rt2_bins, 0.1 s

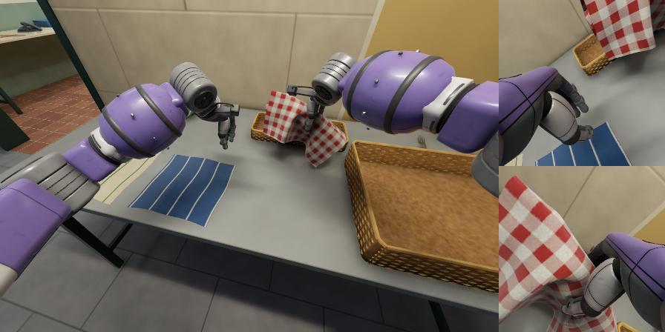R 751 -32 167, 20 0 -98, 98 0 20, 54, tips 21 11 125, 20 80 126, 4 79 126, -13 75 121. L 619 201 133, 0 0 -100, -100 0 0, 22, tips 15 -28 124, 21 -65 126, 4 -65 125, -12 -66 122. Base. Head 14 43. Camera 181 21 470, 71 18 -68, 25 -97 0

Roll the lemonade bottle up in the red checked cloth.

0 128 128 128 128 128 128 151 128 128 128 128 128 128 128 128 128 128 128 128 128 128 128 128 128 128 195 128 128 128 128 128 128 128 128 128 128 128 128 128 128 128 128 128
